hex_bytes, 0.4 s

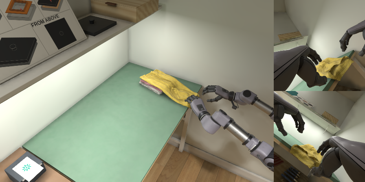R 465 904 1112, -72 63 29, -58 -78 24, 48, tips 15 15 124, 23 78 125, 5 79 125, -14 79 122, -35 79 110. L 350 877 1002, -21 63 75, 17 78 -61, 48, tips 15 -15 124, 23 -79 125, 5 -79 125, -14 -79 122, -35 -79 109. Base. Camera 938, 0 61 79, 100 -1 0

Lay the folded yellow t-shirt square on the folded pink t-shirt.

81679588867B7E38137748008008008018178008008008007FD8217FF7FA80F8018548D08E999584D83676D7FE8198008008008008007E88008008008007FA7F1801800800800
